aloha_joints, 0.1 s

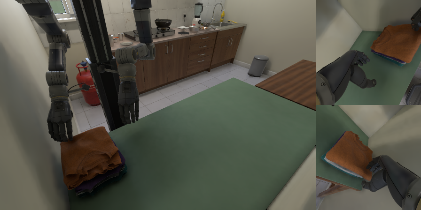R joints 8 -40 5 108 -5 -19 -1, 303 -278 902, 18 -18 -97, 97 -12 20, 42, tips 15 18 124, 21 76 125, 4 76 125, -13 76 122, -28 77 110. L joints 3 4 -47 98 -7 -65 17, 385 -48 957, 0 0 -100, -87 49 0, 64, tips 15 -7 124, 21 -86 125, 4 -86 125, -13 -86 122, -27 -89 109. Torso joints 769. Base. Camera 838 -180 1354, -67 42 -61, 54 84 -2
[0.054, 0.062, -0.819, 1.712, -0.129, -1.130, 0.289, 0.67, 0.015, -0.007, 0.124, 0.021, -0.086, 0.125, 0.004, -0.086, 0.125, -0.013, -0.086, 0.122, -0.027, -0.089, 0.109, 0.137, -0.705, 0.084, 1.893, -0.091, -0.329, -0.020, 0.44, 0.015, 0.018, 0.124, 0.021, 0.076, 0.125, 0.004, 0.076, 0.125, -0.013, 0.076, 0.122, -0.028, 0.077, 0.110, 0.769, 0.000, 0.000, 0.000]

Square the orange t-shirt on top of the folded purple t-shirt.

[0.054, 0.062, -0.819, 1.712, -0.129, -1.130, 0.289, 0.67, 0.015, -0.008, 0.124, 0.021, -0.086, 0.125, 0.004, -0.086, 0.125, -0.013, -0.087, 0.122, -0.027, -0.088, 0.109, 0.147, -0.715, 0.071, 1.926, -0.099, -0.352, -0.020, 0.44, 0.015, 0.018, 0.124, 0.021, 0.075, 0.125, 0.004, 0.076, 0.125, -0.013, 0.076, 0.122, -0.028, 0.077, 0.110, 0.769, 0.000, 0.000, 0.000]
